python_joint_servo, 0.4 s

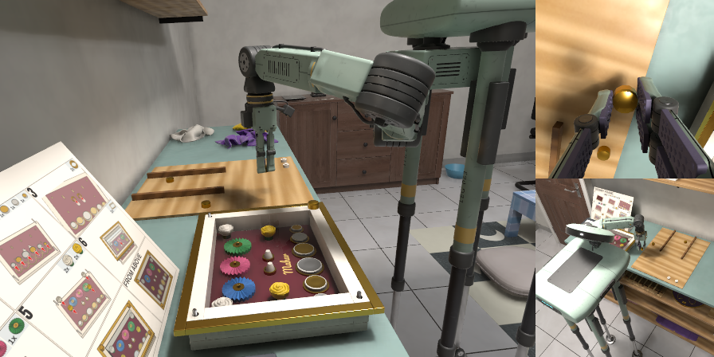R joints -69 108 68 128 -117 -95 -77, 567 -4 115, 0 -1 -100, -23 97 -1, 23. Torso joints 570. Base. Camera 621 828 383, -7 -93 -35, -99 9 -5
arm.servo_j([-1.198, 1.886, 1.195, 2.226, -2.049, -1.652, -1.347])
arm.gripper.move(0.023)
torso.move(0.570)
base.move(0.000, 0.000, 0.000)

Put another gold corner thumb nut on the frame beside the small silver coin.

arm.servo_j([-1.391, 1.878, 1.185, 2.248, -2.055, -1.657, -1.473])
arm.gripper.move(0.000)
torso.move(0.571)
